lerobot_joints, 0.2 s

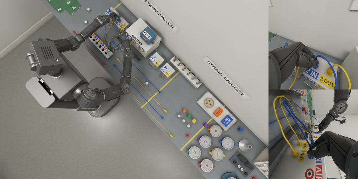R joints 38 17 -60 69 73 -15 -84, 602 33 117, 72 18 -66, -1 97 25, 0, tips 15 29 105, 15 43 106, 6 37 56, -9 35 49, -18 34 45. L joints 25 13 -8 73 6 -42 68, 674 245 144, 50 -47 -72, -69 -72 0, 0, tips 15 -31 105, 15 -46 105, 6 -37 56, -9 -34 50, -18 -34 45. Torso joints 858. Base. Camera 219 -454 1428, 9 10 -99, 73 -68 0
{"right_j1.pos": 37.8, "right_j2.pos": 16.7, "right_j3.pos": -60.2, "right_j4.pos": 69.0, "right_j5.pos": 73.3, "right_j6.pos": -15.1, "right_j7.pos": -84.3, "right_grip.pos": 0, "right_thumb_x.pos": 15.2, "right_thumb_y.pos": 28.8, "right_thumb_z.pos": 105.0, "right_index_x.pos": 15.2, "right_index_y.pos": 42.9, "right_index_z.pos": 105.6, "right_middle_x.pos": 5.6, "right_middle_y.pos": 37.2, "right_middle_z.pos": 55.8, "right_ring_x.pos": -8.8, "right_ring_y.pos": 35.2, "right_ring_z.pos": 49.3, "right_little_x.pos": -18.4, "right_little_y.pos": 34.4, "right_little_z.pos": 44.7, "left_j1.pos": 24.7, "left_j2.pos": 12.8, "left_j3.pos": -7.6, "left_j4.pos": 72.9, "left_j5.pos": 5.8, "left_j6.pos": -42.2, "left_j7.pos": 68.4, "left_grip.pos": 0, "left_thumb_x.pos": 14.7, "left_thumb_y.pos": -31.0, "left_thumb_z.pos": 104.6, "left_index_x.pos": 14.5, "left_index_y.pos": -45.8, "left_index_z.pos": 105.2, "left_middle_x.pos": 5.6, "left_middle_y.pos": -37.1, "left_middle_z.pos": 55.9, "left_ring_x.pos": -8.6, "left_ring_y.pos": -33.7, "left_ring_z.pos": 50.4, "left_little_x.pos": -17.9, "left_little_y.pos": -33.7, "left_little_z.pos": 45.2, "t1.pos": 858.4, "forward.pos": 0.0, "left.pos": 0.0, "turn_left.pos": 0.0}

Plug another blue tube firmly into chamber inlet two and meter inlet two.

{"right_j1.pos": 39.3, "right_j2.pos": 16.0, "right_j3.pos": -61.0, "right_j4.pos": 66.6, "right_j5.pos": 77.7, "right_j6.pos": -14.6, "right_j7.pos": -87.9, "right_grip.pos": 0, "right_thumb_x.pos": 13.8, "right_thumb_y.pos": 40.8, "right_thumb_z.pos": 101.0, "right_index_x.pos": 16.0, "right_index_y.pos": 32.6, "right_index_z.pos": 101.5, "right_middle_x.pos": 5.6, "right_middle_y.pos": 37.3, "right_middle_z.pos": 53.7, "right_ring_x.pos": -8.8, "right_ring_y.pos": 35.7, "right_ring_z.pos": 48.1, "right_little_x.pos": -18.2, "right_little_y.pos": 34.9, "right_little_z.pos": 43.7, "left_j1.pos": 25.3, "left_j2.pos": 12.5, "left_j3.pos": -7.8, "left_j4.pos": 70.5, "left_j5.pos": 5.8, "left_j6.pos": -41.0, "left_j7.pos": 68.2, "left_grip.pos": 0, "left_thumb_x.pos": 14.0, "left_thumb_y.pos": -40.4, "left_thumb_z.pos": 101.6, "left_index_x.pos": 15.5, "left_index_y.pos": -36.9, "left_index_z.pos": 101.8, "left_middle_x.pos": 5.6, "left_middle_y.pos": -37.1, "left_middle_z.pos": 54.8, "left_ring_x.pos": -8.7, "left_ring_y.pos": -34.2, "left_ring_z.pos": 49.3, "left_little_x.pos": -17.7, "left_little_y.pos": -33.9, "left_little_z.pos": 43.6, "t1.pos": 858.1, "forward.pos": 0.1, "left.pos": 0.0, "turn_left.pos": 0.0}
